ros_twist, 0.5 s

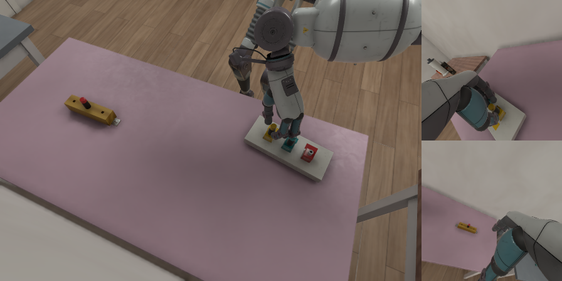R 625 -309 408, 0 0 -100, 100 0 0, 119, tips 21 -14 152, 30 130 154, 6 130 155. L 639 319 82, 1 -2 -100, -38 -92 1, 23, tips 22 -36 153, 33 -80 154, 9 -80 154. Camera 1023 396 648, -37 -29 -88, -60 80 -1

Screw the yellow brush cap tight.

right_twist: {linear: {x: 0.000, y: 0.000, z: 0.000}, angular: {x: 0.00, y: 0.00, z: 0.00}}
right_gripper: {position: 0.119}
right_thumb: {thumb_x: 0.000, thumb_y: 0.000, thumb_z: 0.000}
right_index: {index_x: 0.000, index_y: 0.000, index_z: 0.000}
right_middle: {middle_x: 0.000, middle_y: 0.000, middle_z: 0.000}
left_twist: {linear: {x: 0.001, y: -0.001, z: -0.001}, angular: {x: 0.01, y: 0.00, z: 0.77}}
left_gripper: {position: 0.023}
left_thumb: {thumb_x: 0.000, thumb_y: 0.000, thumb_z: 0.000}
left_index: {index_x: 0.000, index_y: 0.000, index_z: 0.000}
left_middle: {middle_x: 0.000, middle_y: 0.000, middle_z: 0.000}
